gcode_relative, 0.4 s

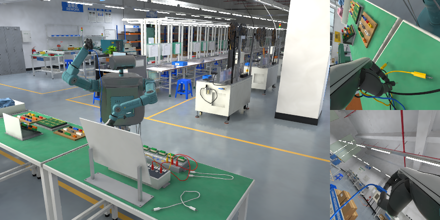R 525 -212 710, 82 1 -57, 57 0 82, 1, tips 18 35 106, 19 55 108, 7 45 62. L 472 -118 71, 53 2 -85, 48 81 32, 0, tips 15 -35 124, 16 -56 126, 7 -44 63. Base. Camera 2350 -47 832, -94 18 -28, 18 98 1

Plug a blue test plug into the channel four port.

T1 G91 G1 X0.0 Y0.0 Z0.0 A0.0 B0.0 C0.0 S0.0
T2 G91 G1 X-13.7 Y-6.6 Z-0.1
